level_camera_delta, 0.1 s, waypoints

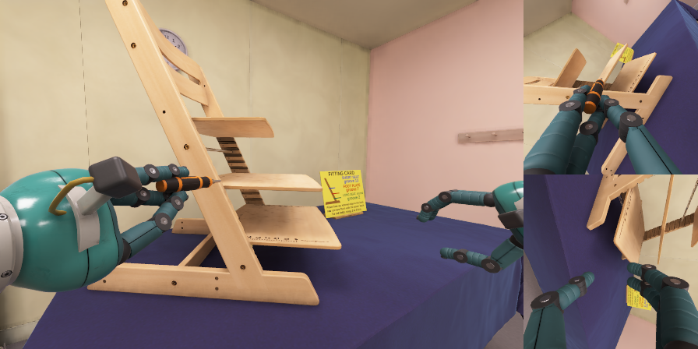R 307 129 361, -41 50 77, -24 -87 43, 46, tips 0 -32 145, 12 31 147, -12 31 146. L -103 57 261, 37 5 93, 45 87 -22, 0, tips 0 -10 148, 12 -37 158, -12 -13 156. Base. Head -11 4. Camera 368, 0 8 100, 100 0 0

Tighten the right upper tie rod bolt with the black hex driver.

R500499500500500500501t500501500i500501500m500500500 L500499500501500500500t500463467i500563481m500501500 B505490507 E497499
